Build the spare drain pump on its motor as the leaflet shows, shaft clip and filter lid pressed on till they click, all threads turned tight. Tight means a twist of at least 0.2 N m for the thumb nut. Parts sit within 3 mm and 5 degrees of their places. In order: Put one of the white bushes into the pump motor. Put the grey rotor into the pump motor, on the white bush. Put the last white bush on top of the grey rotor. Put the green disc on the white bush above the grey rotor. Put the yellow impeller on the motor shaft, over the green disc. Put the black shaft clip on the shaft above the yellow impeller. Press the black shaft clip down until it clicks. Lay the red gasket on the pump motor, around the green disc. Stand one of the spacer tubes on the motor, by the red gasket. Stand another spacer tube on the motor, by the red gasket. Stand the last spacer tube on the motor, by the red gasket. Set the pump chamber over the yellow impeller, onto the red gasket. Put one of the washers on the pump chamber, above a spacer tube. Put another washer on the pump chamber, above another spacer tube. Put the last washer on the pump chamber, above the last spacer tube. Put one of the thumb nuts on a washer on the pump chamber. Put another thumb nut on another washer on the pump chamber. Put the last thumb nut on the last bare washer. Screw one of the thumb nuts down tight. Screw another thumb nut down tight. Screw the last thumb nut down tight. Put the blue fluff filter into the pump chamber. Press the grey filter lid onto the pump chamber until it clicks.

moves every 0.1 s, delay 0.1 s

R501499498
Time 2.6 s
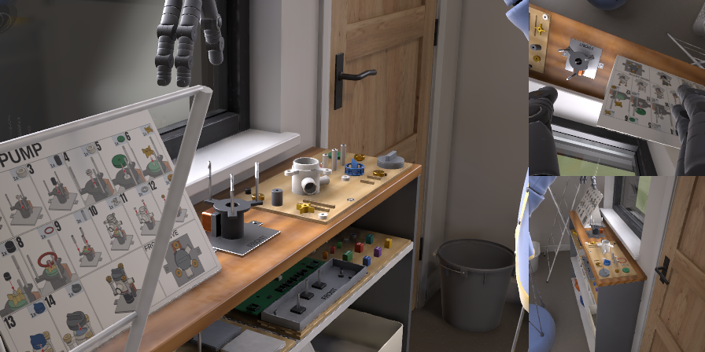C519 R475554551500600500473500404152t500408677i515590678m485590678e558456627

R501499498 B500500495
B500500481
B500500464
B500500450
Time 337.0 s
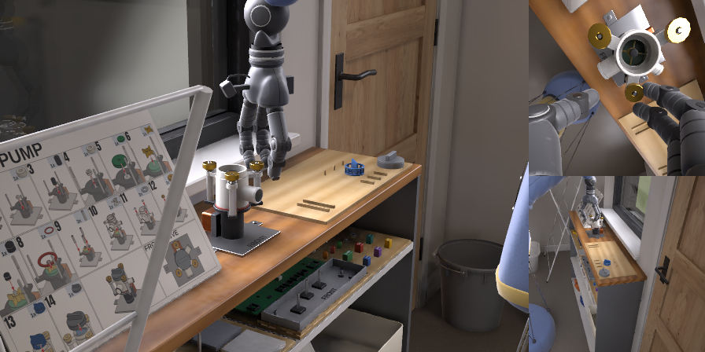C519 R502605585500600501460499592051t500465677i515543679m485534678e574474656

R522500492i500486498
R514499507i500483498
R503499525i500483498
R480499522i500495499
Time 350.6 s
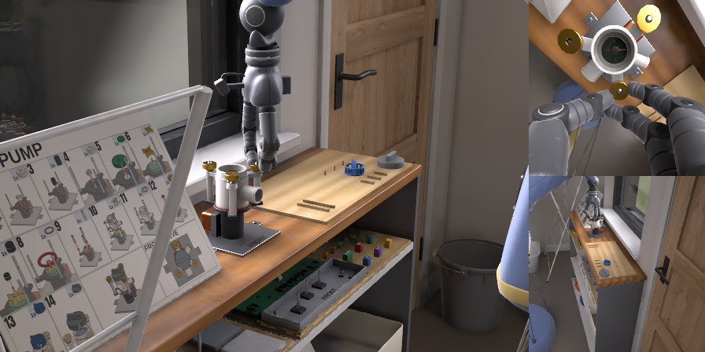C519 R500605589501600500482500598001t500484674i515521678m485494671e573478660

R498498498500525501500
R498498498500525500500
R499498499500525500500
R499499499500526500500
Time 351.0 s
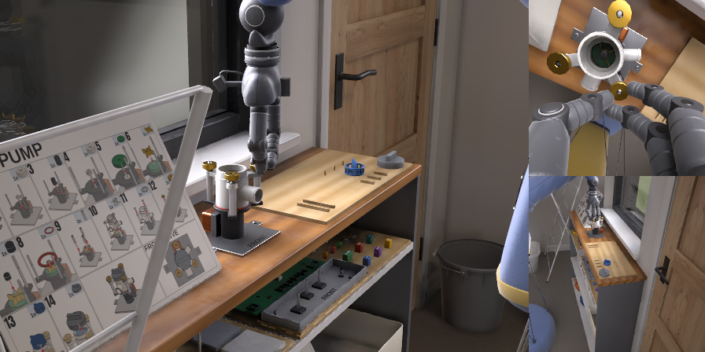C519 R499605588500600500518500598001t500485674i515521678m485494671e571481662

R500499500500520500500
R500499500501510500500
hold
R500499501500502500500
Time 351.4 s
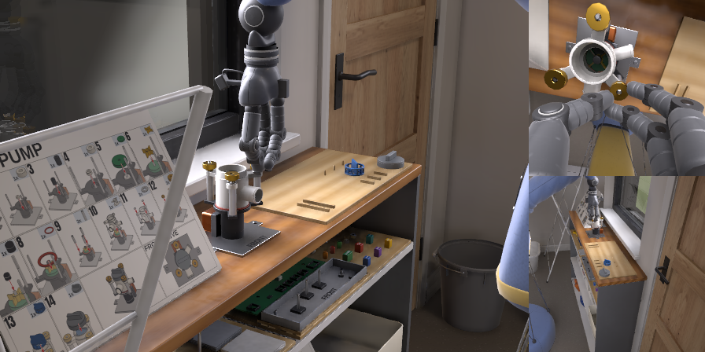C519 R499605588500600500539500592001t500485674i515521678m485494671e570484663

hold
R500499501500501500500
Rt500513494i500486495m500496498
Rt500499500i500499500m500499500
Rt500499500i500501500m500502500
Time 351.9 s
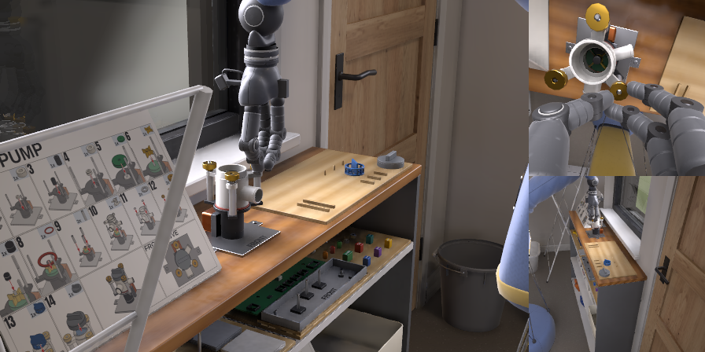C519 R499605588500600500539500592001t500484675i515521678m485494671e570484663

Rt500498500i500503500m500503500
Rt500498500i500504500m500505500
Rt500493500i500508500m500515503
Rt500490500i500505500m500524505
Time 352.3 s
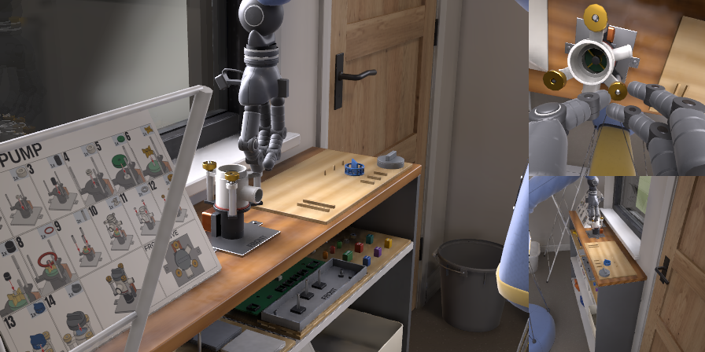C519 R499605588500600500539500592008t500480675i515524678m485497671e570484664

Rt500490501i500501500m500523506
Rt500497501i500498500m500516504
Rt500501501m500509502
R501499499500489500500
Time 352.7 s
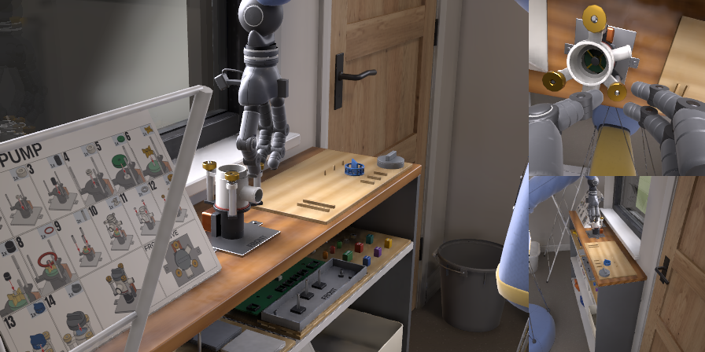C519 R499605588500600500540500592032t500470676i515528678m485522677e570484664

R500499500500470500500e503490494
R500498501500457500500
R500498502500452500500
R500499502500452500500
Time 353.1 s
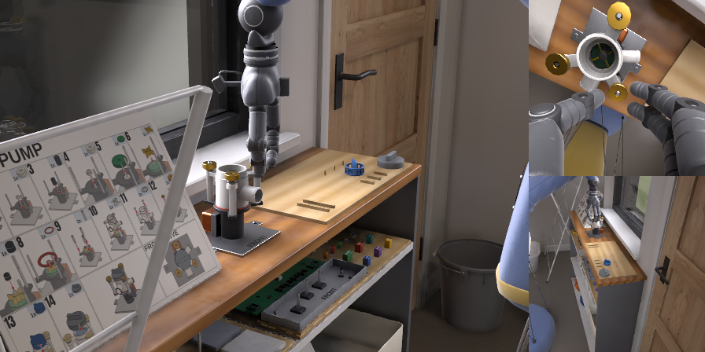C519 R499605589500600500503500600032t500472677i515527678m485526678e572480661

R499499502500452500500
R500499501500463500500e505489491
R500499500500482500500
hold
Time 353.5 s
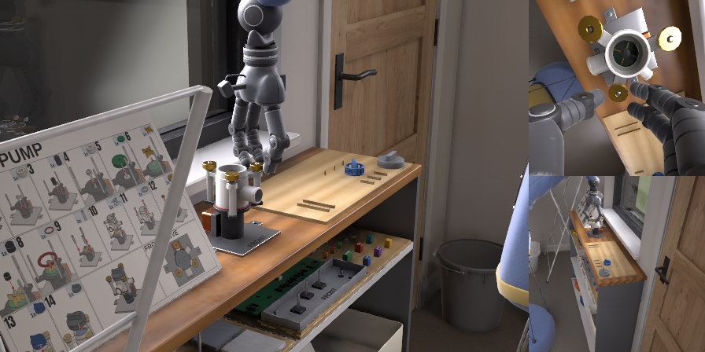C519 R499605590500600500441500581032t500472677i515527678m485526678e574474657

hold
Rt500504500i500496500m500497500
Rt500505500i500495500m500496500
Rt500505500i500495500
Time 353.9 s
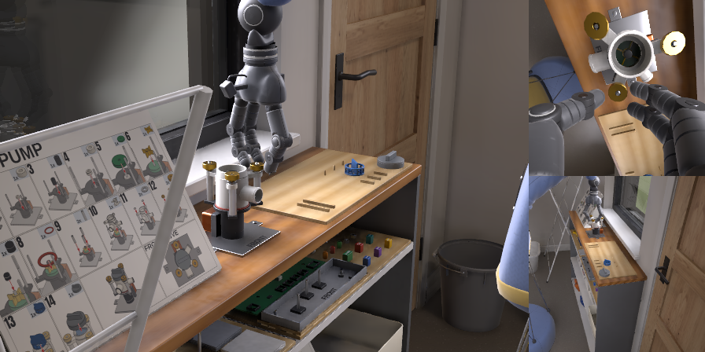C519 R499605590500600500438500578030t500473677i515526678m485525678e575474657

Rt500505500i500495500m500496500
Rt500505500i500495500m500496500
Rt500505500i500500499m500496501
R501499498t500499500m500496501
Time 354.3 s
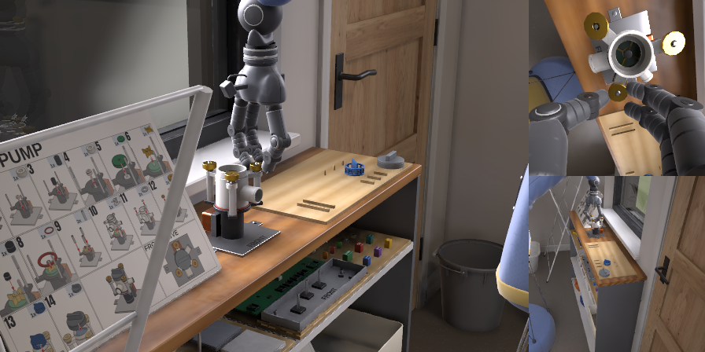C519 R499605590500600500438500578019t500479677i515521679m485520678e575474657

Ri500500499m500495500
Rt500499500m500494500
Ri500500501m500494500
Ri500500501m500494500
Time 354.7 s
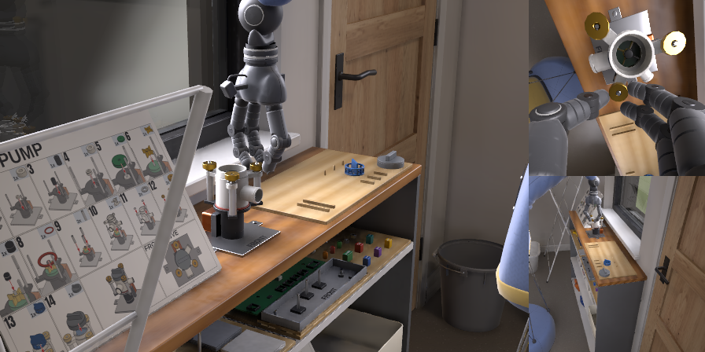C519 R499605590500600500438500578018t500478677i515523678m485515678e575474657

Rm500494500
Rt500507498i500494498m500495498
Rt500519492i500484494m500487493
Rt500529486i500476490m500480489
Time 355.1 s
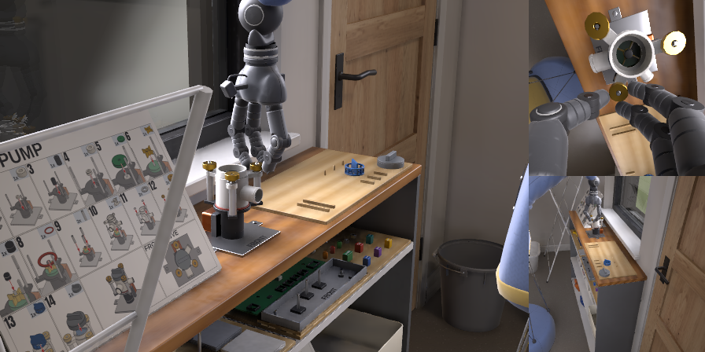C519 R499605590500600500438500578013t500480677i515523679m485508678e575474657

Rt500530484i500474489m500481490
Ri500473489m500489494
Rt500528485i500472488m500493496
R499498500500501500500
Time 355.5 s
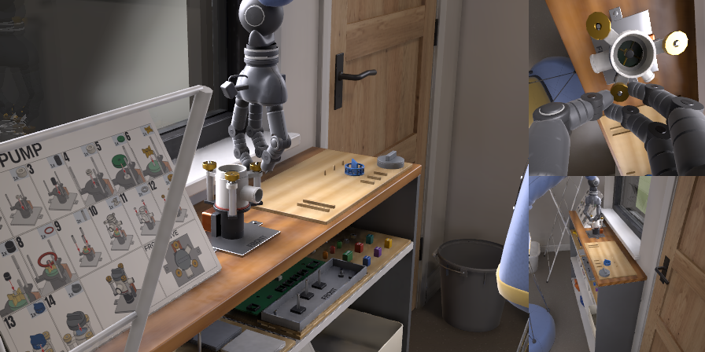C519 R499605590500600500438500578001t500484675i515522678m485494671e575474657

R499498499500510500500
R500498499500519500500
R500498498500523500500
R500498498500524500500
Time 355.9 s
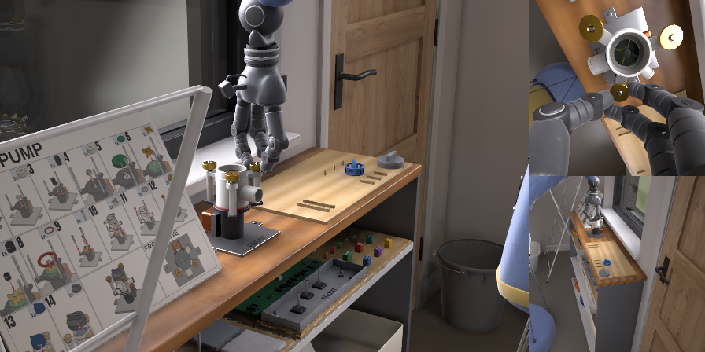C519 R499605590500600500449500586001t500484675i515521678m485494671e574475658

R499498498500525500500
R499498498500525500500
R499498498500525500500
R499498498501525500500
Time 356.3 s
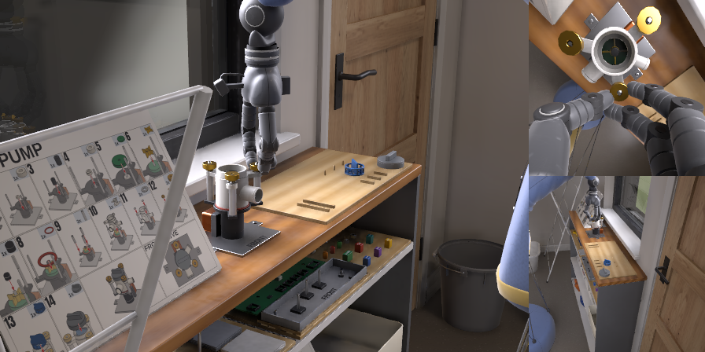C519 R500605589500600500482500598001t500485675i515521678m485494671e573479661

R500498499501525500500e497506503
R499498499500526500500
R499498499500526500500
R499498499500524500500
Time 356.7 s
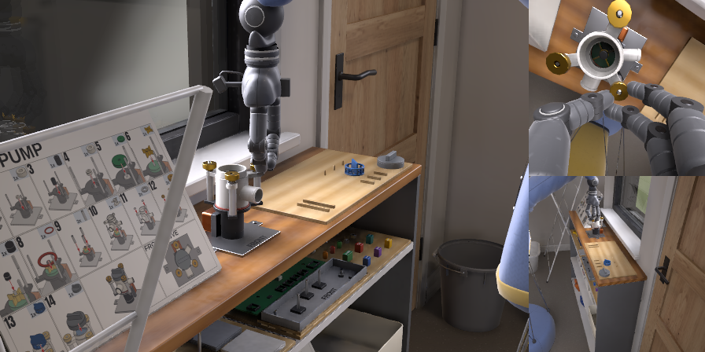C519 R499605588500600500518500598001t500485675i515521678m485494671e571482662

R500498500500515500500
hold
hold
Rt500521490i500479492m500495497
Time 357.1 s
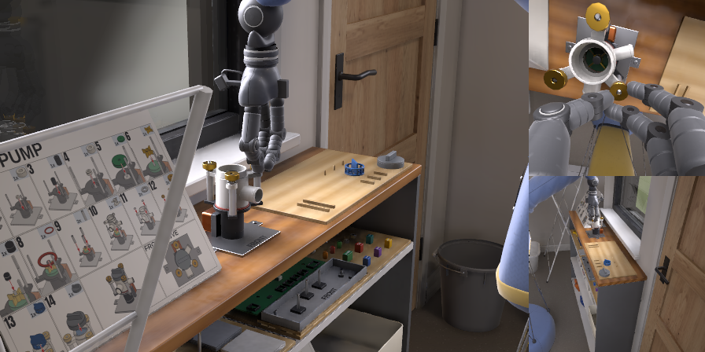C519 R499605588500600500538500592001t500485675i515521678m485494671e570484663

Rt500507497i500493498m500498499
Rt500499500i500501500m500501500
Rt500498500i500502500m500502500
Rt500498499i500504500m500504500
Rt500498500i500504500m500505501
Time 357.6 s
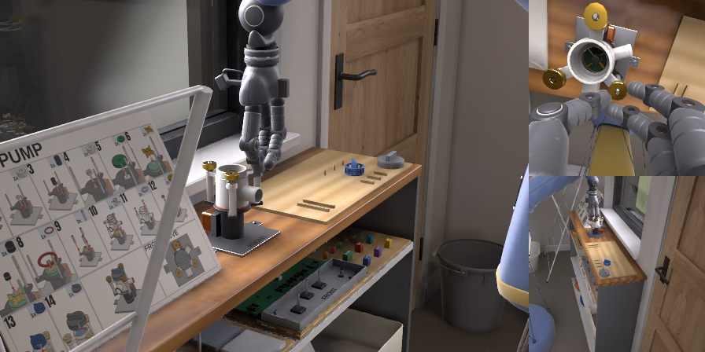C519 R500605588500600500539500592006t500481676i515523678m485495671e571484664

Rt500492500i500506500m500522505
Rt500491500i500503500m500524506
Rt500492500i500499500m500521505
Rt500499501m500512503
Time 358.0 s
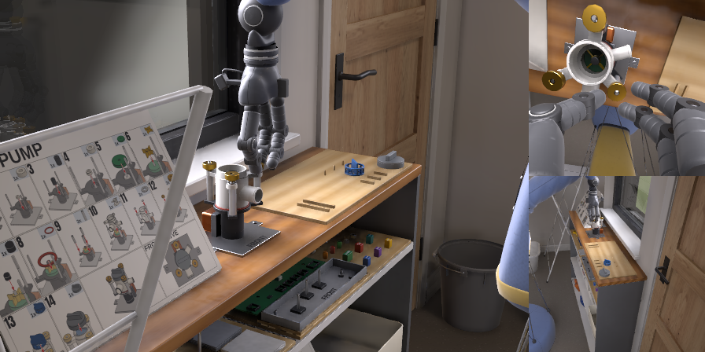C519 R499605588500600500539500592027t500472676i515528678m485516676e571484664

R500499498500498500500
R499499498500486500500m500503501
R499499499500472500500e502491492
R498499499500465500500
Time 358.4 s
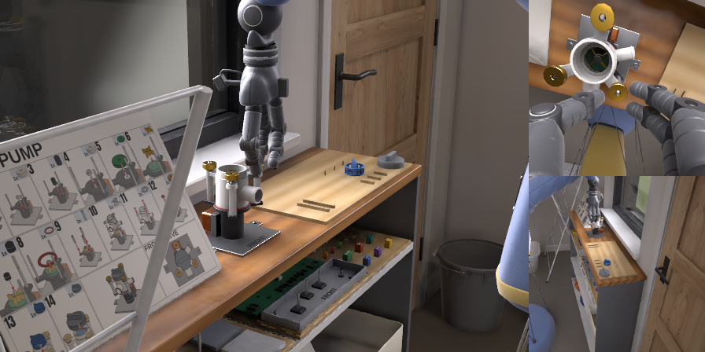C519 R499605588500600500526500597030t500472677i515526678m485524678e571483663

R498499499500464500500m500501500
R498499499500464500500
R498499499500467500500
R499499498500480501500
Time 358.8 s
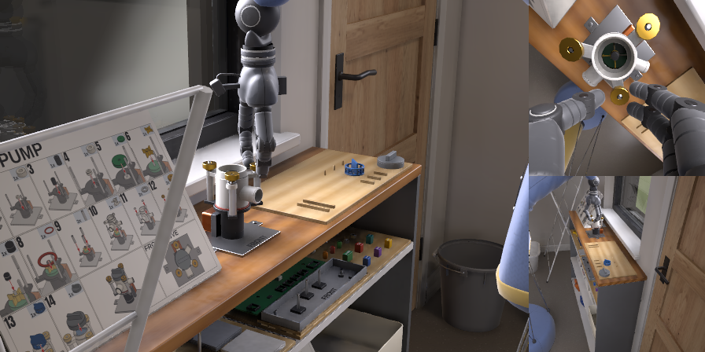C519 R498605588500600500473500596030t500473677i515526678m485525678e572478659

R500500499500493500500
R501499499500499500500
hold
Rt500505500i500496500m500496500
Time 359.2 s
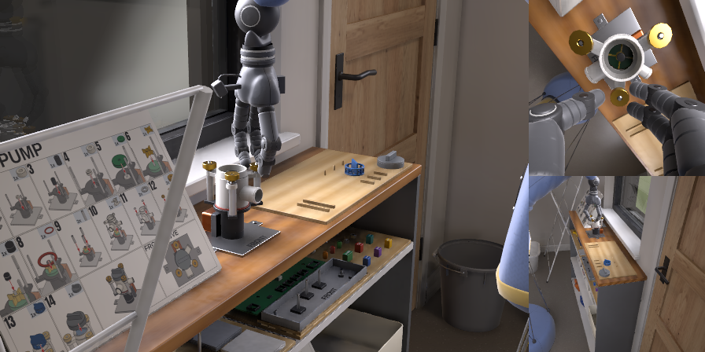C519 R498605588500600500461500592030t500473677i515526678m485525678e572477658

Rt500506500i500495500m500495500
Rt500506500i500495500m500495500
Rt500506500i500495500m500495500
Rt500506500i500499500m500495500
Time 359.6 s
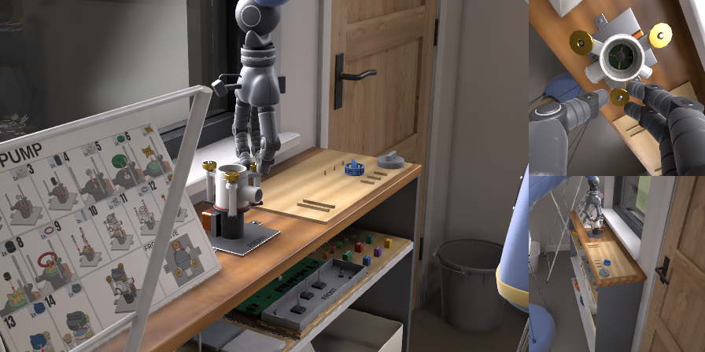C519 R498605588500600500462500592020t500479677i515521678m485521678e572477658

Rt500506500m500495500
Rt500500499m500495500
Rm500494500
Rm500493499
Rm500493499
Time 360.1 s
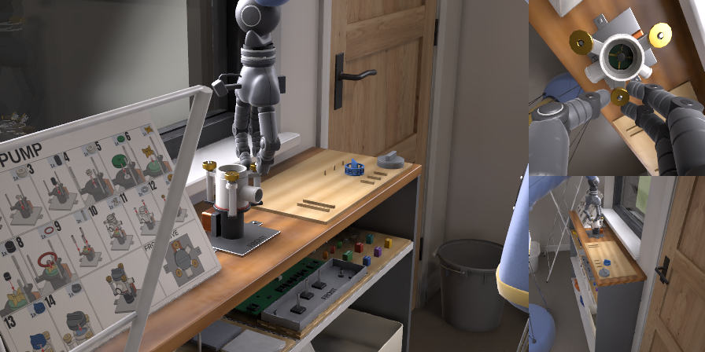C519 R498605588500600500462500592016t500480677i515522678m485516679e572477658

Rm500492499
R500499498m500492499
Rt500506498i500495498m500493497
Rt500518493i500486495m500484493
Rt500529486i500478491m500476487
Rt500531484i500476490m500474486
Ri500475490m500474487
Rm500476488
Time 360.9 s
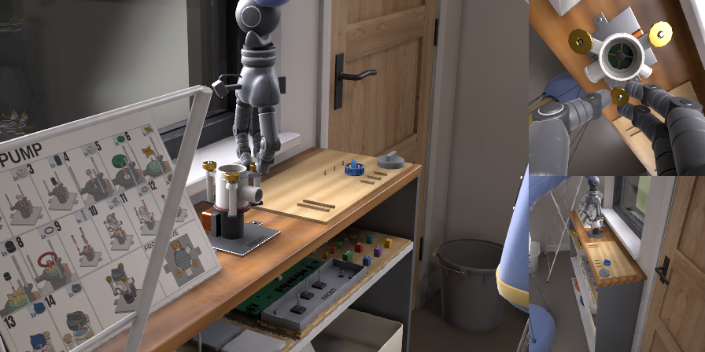C519 R498605589500600500462500592010t500483676i515519677m485511678e572477658

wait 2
R499498498500501500500
R499498498500507500500
R499498498500513500500
R499498498500515500500
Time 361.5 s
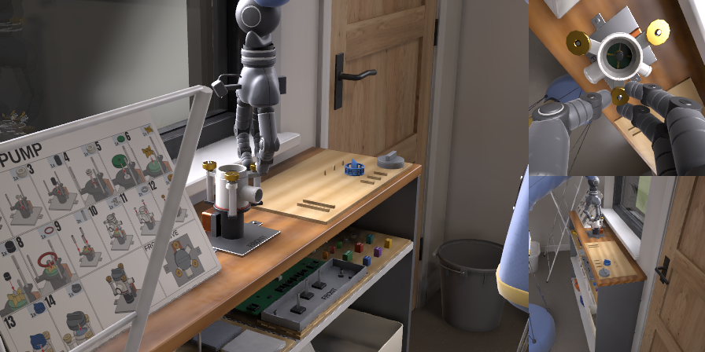C519 R498605588500600500468500595010t500482676i515519678m485511678e572477658

R499499498500516500500
R499499498500517500500
R499498498500517501500e498504503
R500498498500517501500
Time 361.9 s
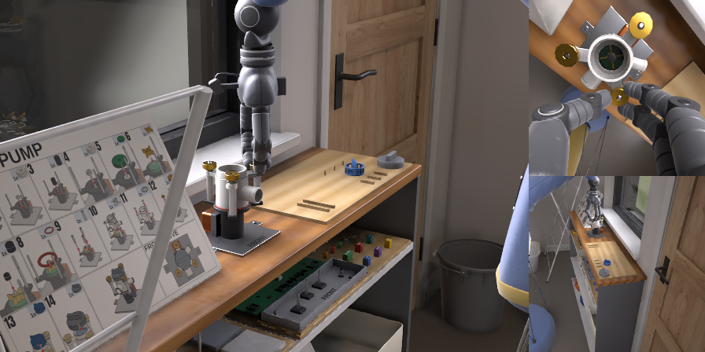C519 R498605588500600500490500600010t500482676i515517677m485512678e571480660

R500499498500516500500
R500499498500516500500
R500499498500516500500
R500499498500511500500
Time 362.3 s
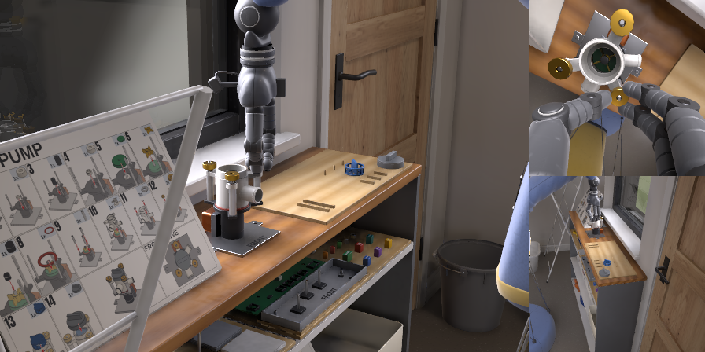C519 R498605588500600500513500599010t500482676i515517677m485512678e571481661

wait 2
Rt500523489i500484493m500480491
Rt500508497i500494498m500493498
Rt500499500i500501500m500501500
Rt500498500i500502500m500501500
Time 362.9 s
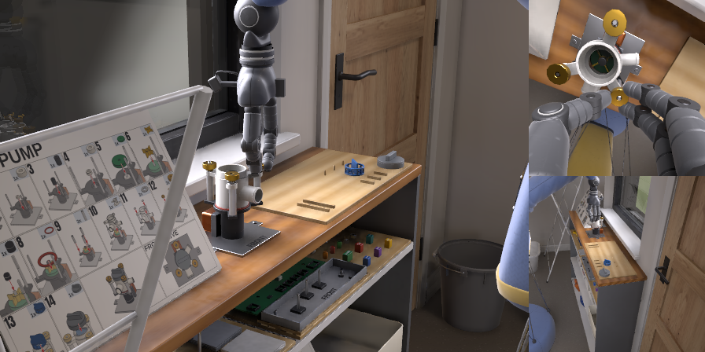C519 R497605588500600500519500598012t500482676i515518678m485514679e570482661

Rt500497500i500503500m500502500
Rt500496500i500503500m500503500
Rt500492500i500508500m500512499
Rt500495500i500508500m500513499
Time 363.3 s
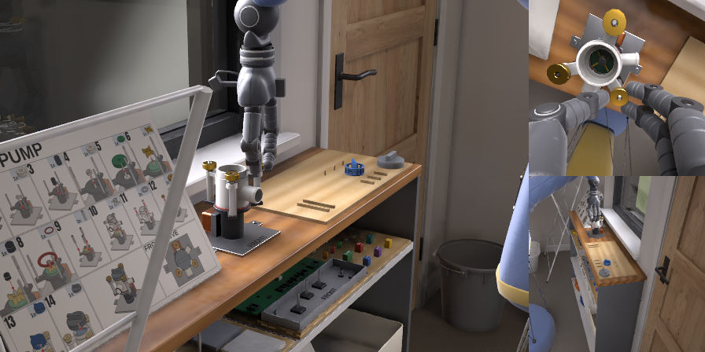C519 R498605588500600500520500598020t500477676i515522678m485517679e570482661

Ri500506500m500508499
Ri500500501m500502500
R500498499500497500500i500498500m500499500
R500498499500484500500
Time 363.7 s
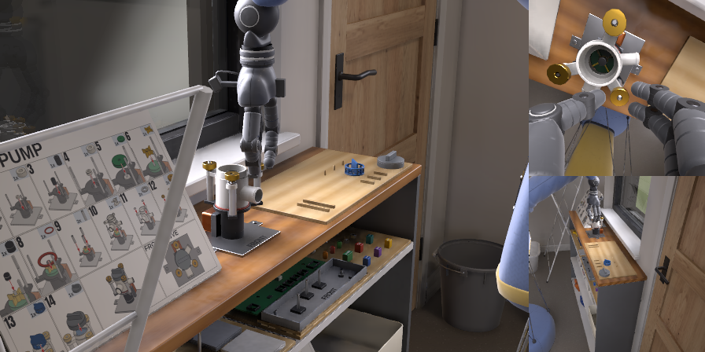C519 R498605588500600500519500598031t500473676i515528678m485527678e570482661

R501499499500469500500m500499500
R501499498500462500500
R501499498500463500500e504488491
R501499499500477500500
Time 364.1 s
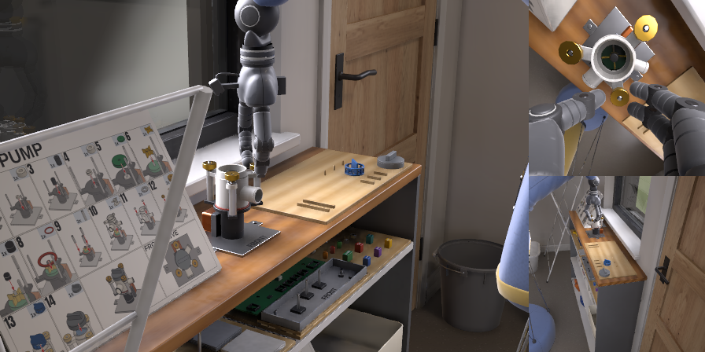C519 R498605588500600500475500597030t500473676i515526678m485526678e571479659

hold
R501500499500499500500
hold
R500499498t500503500i500496500m500496500
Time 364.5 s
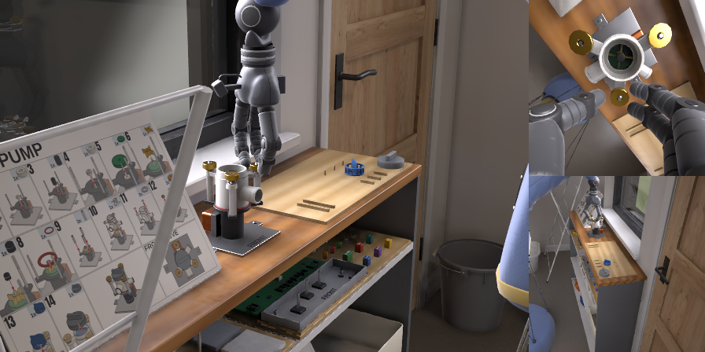C519 R498605588500600500461500592030t500473676i515526678m485526678e572476658

Rt500504500i500495500m500495500
Rt500504500
Rt500504500i500495500m500495500
Rt500504500i500495500m500495500
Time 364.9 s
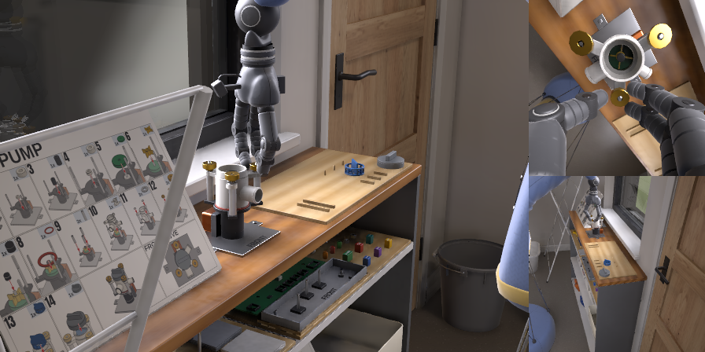C519 R498605588500600500462500592022t500477676i515522678m485521678e572476658

Rt500504500i500501500m500495500
Rt500504500i500501500m500495500
Rt500504498i500494498m500496498
Rt500513494i500485495m500489495
Rt500518492i500482494m500485494
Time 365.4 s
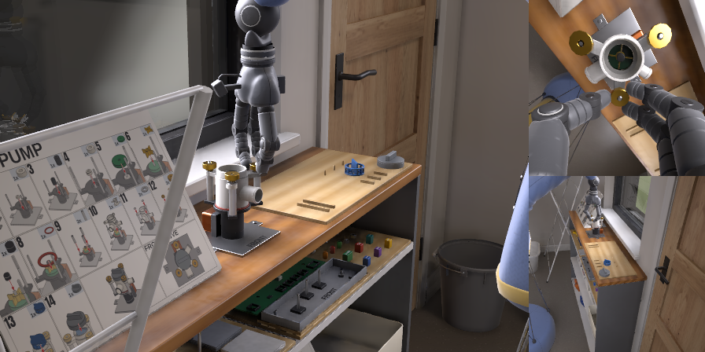C519 R498605588500600500462500592015t500481676i515521678m485518678e572476658

Rt500520491i500482493m500483493
Rt500521490i500481493m500483493
Rt500524488i500479492m500481492
Rt500526486i500477490m500479490
R500498498500501500500t500528486i500476490m500478490
R500498498500507500500
R500498498500513500500
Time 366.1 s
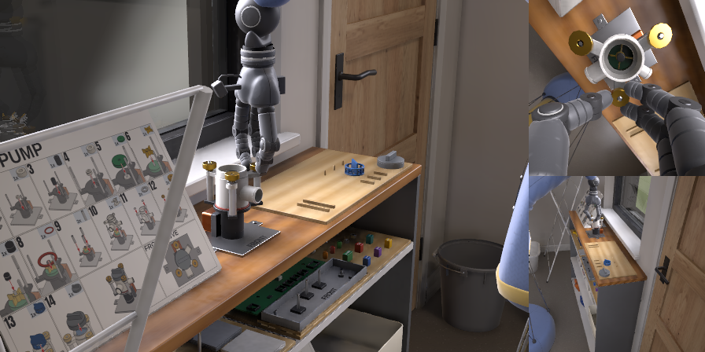C519 R498605588500600500463500593012t500483675i515518678m485516677e572477658

R500498499500516500500
R500498499500517500500
R499498499500517500500
R499499499500516500500t500528485i500474489m500484493
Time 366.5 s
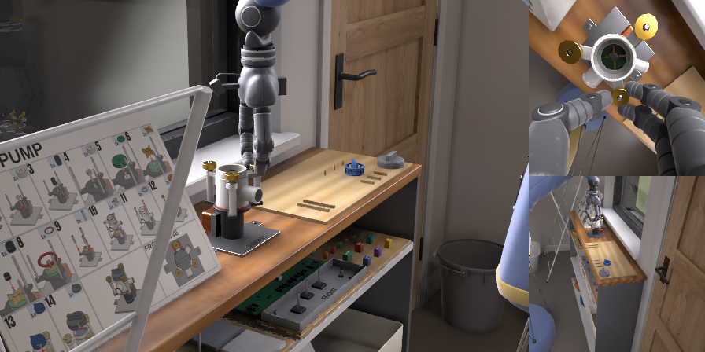C519 R498605588500600500485500599010t500483675i515519678m485512676e572479659

R498499499500516500500
R498498499500517500500
R499499499500517500500
R499499499500516500500
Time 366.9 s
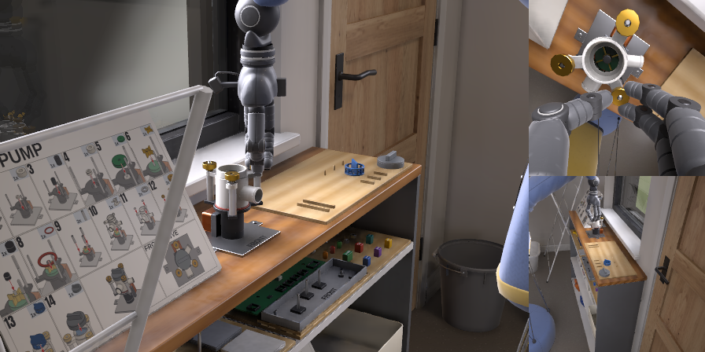C519 R498605588500600500508500600010t500483675i515518678m485513676e571481661

R500499499500510500500
hold
Ri500478489m500481491
hold
Rt500521490i500483493m500485494
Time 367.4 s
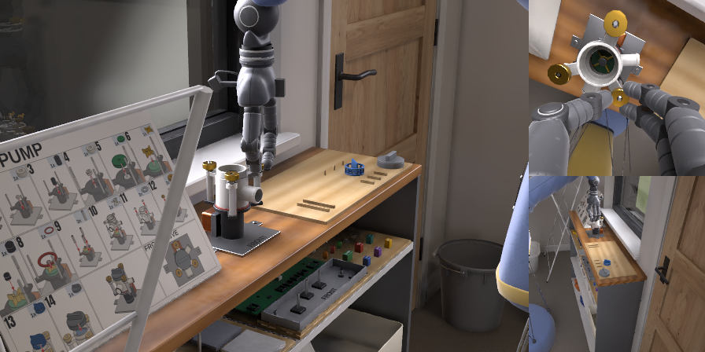C519 R497605588500600500519500598010t500483675i515517678m485514676e570483662

Rt500507497i500494498m500495498
Rt500499500i500501500m500501500
Rt500498500i500502500m500502500
Rt500497500i500503500m500503500
Rt500497500i500504500m500504500
Rt500492500i500507500m500509501
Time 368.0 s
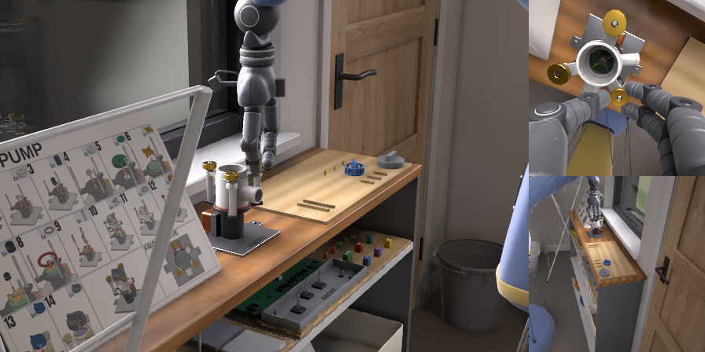C519 R497605588500600500519500598017t500479676i515520678m485517677e570483662

Rt500494501i500508500
Ri500504500m500506501
hold
R500498499t500499500
R500496499
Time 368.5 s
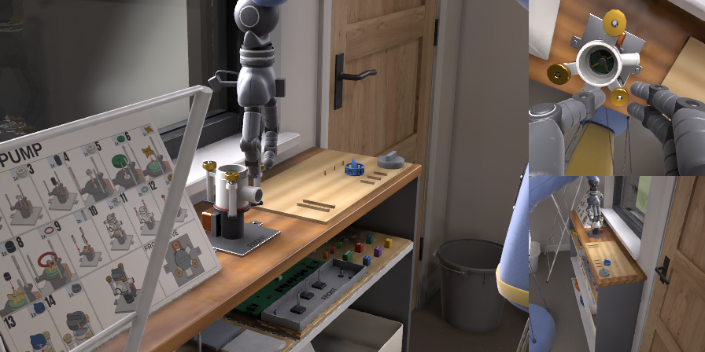C519 R497605588500600500519500598031t500473676i515527678m485526678e570483662

R500493498
R501490498
R501488499
R500487499e504492496
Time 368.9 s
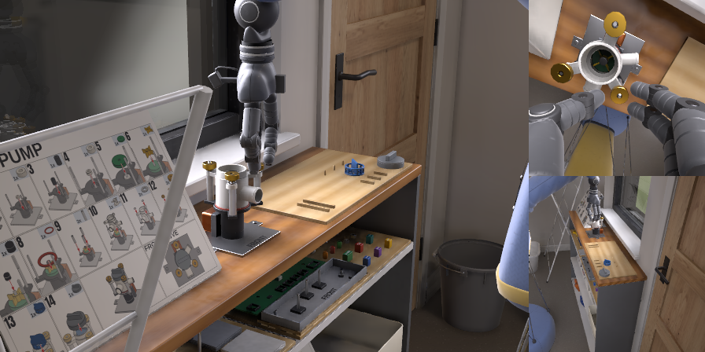C519 R497603588500600500519500598032t500472676i515527678m485526678e571481662

R500487498
R500492498
hold
hold
